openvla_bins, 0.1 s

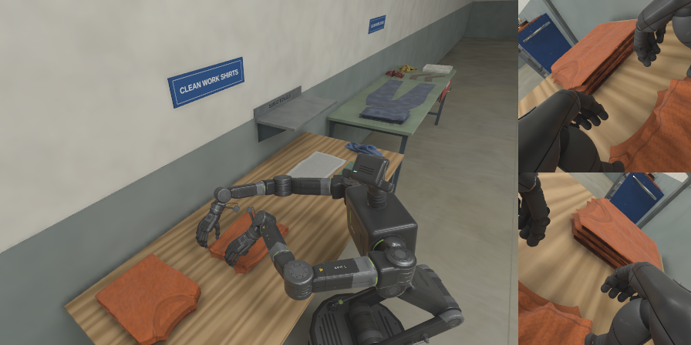R -220 317 1343, -1 89 46, -60 36 -72, 60, tips 15 9 124, 21 84 125, 4 84 125, -12 85 121, -28 87 109. L -96 362 1260, -11 79 60, 88 -21 43, 60, tips 15 -9 124, 21 -85 126, 4 -84 126, -13 -85 122, -28 -87 110. Base. Camera 1045, -5 -85 -53

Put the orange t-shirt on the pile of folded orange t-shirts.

129 128 129 129 128 127 164 128 125 128 128 130 128 128 130 128 128 130 128 128 129 128 129 128 129 129 128 128 163 128 130 128 128 126 128 128 126 128 128 126 128 128 126 128 128 128 128
